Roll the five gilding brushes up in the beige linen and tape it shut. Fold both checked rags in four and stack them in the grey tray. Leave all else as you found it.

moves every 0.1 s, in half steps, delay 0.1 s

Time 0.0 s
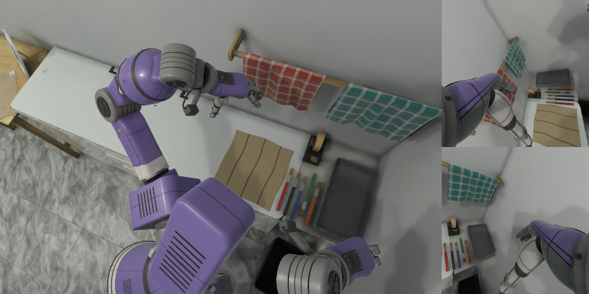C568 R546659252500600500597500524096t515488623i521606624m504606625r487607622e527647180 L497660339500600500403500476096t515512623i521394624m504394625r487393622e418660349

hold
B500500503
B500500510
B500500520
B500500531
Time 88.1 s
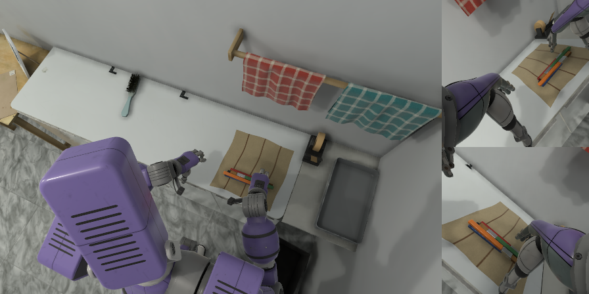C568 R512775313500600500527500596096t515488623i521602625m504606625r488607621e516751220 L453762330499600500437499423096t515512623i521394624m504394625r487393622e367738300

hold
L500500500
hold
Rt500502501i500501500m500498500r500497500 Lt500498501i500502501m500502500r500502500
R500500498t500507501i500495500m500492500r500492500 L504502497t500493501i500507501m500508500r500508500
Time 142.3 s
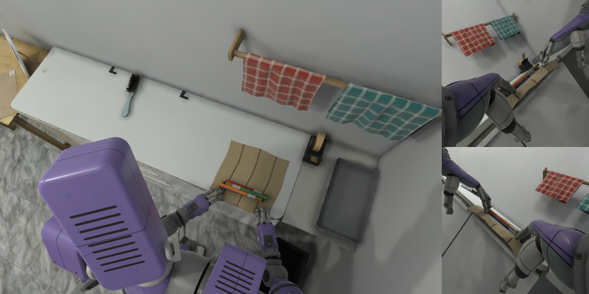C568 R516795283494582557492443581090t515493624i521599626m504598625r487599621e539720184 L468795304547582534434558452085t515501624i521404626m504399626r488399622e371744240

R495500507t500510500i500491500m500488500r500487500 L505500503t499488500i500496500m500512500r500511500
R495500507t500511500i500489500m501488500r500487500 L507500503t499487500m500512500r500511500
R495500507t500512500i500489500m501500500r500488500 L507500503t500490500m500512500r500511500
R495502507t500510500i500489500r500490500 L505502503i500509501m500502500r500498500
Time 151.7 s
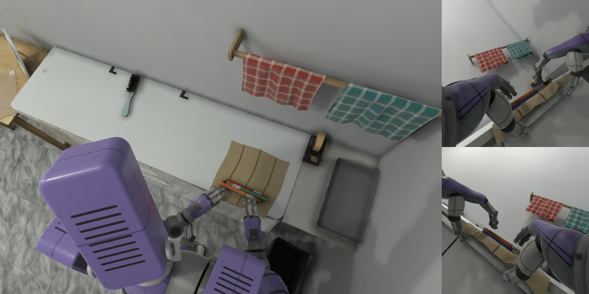C568 R503790296494557582496418557068t515505624i521588626m504589625r488589621e529735192 L477790308566557549454582466068t515495625i521412625m504412625r488411621e368747268

R502496510 L507496507500502500500
R502496510498500502500 L507496507
R502496510 L507496507
R501498508 L507498505
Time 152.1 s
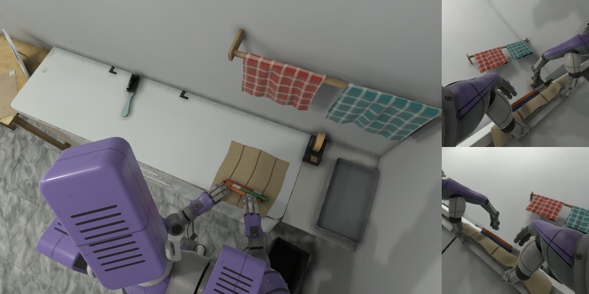C568 R504789299494558582496418557068t515505624i521588626m504589625r488589621e530735193 L478789310566557548454582467068t515495625i521412625m504412625r488411621e369748270

hold
R500500502 L500500502t500499500
hold
hold
R500496500 L500496500
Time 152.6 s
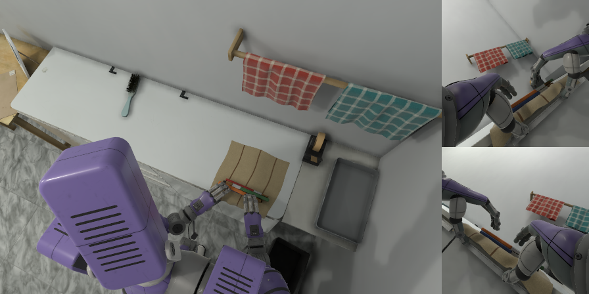C568 R504789299494558581496418558069t515505624i521588626m504589625r488589621e529736193 L479789310566557548453582466069t515495624i521412625m504412625r488411621e370748270

R500492500 L500494500
R500488498502500498500 L500490500t499498500
R500486498t500502501e508492497 L500486500
R498484498t500501500 L498484498
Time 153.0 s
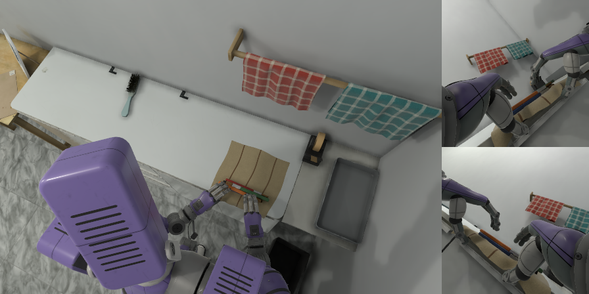C568 R504787299495557582496418557069t515505624i521588626m504589625r488589621e530735192 L479787310566557548454582466068t515495624i521412625m504412625r488411621e369748269

R498482498 L497486496
R500484498 L499486496t500501500
R502484498 L499484496
R504484499 L500482498
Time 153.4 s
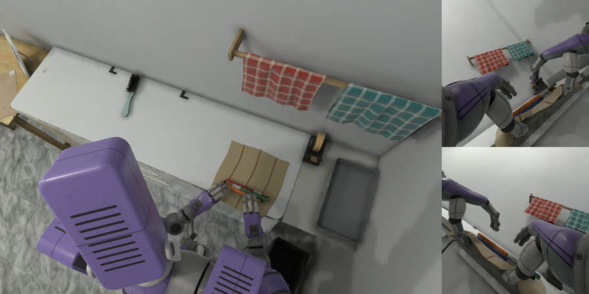C568 R504783299495557582496418557068t515506624i521588626m504589625r488589621e531733190 L478783309566557548453582466068t515494624i521412625m504412625r488411621e367747268

R504484499 L500484500
R506486499 L500486502
R510488498 L501488504
R514490498 L503490504
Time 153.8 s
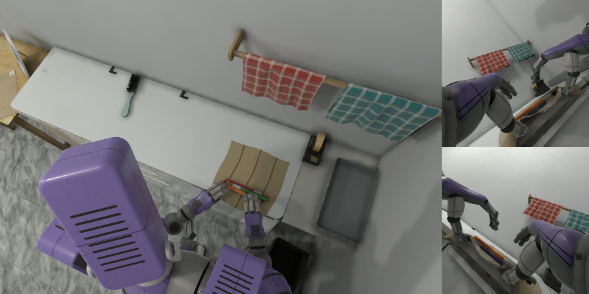C568 R505780298494557582496418557068t515506624i521588626m504589625r488589621e533731189 L479780310566557548454582466068t515495624i521412625m504412625r488411621e366746267

R516492499 L503492506
R514494500 L501492508
R514494500 L501494508
R512496498 L501496504
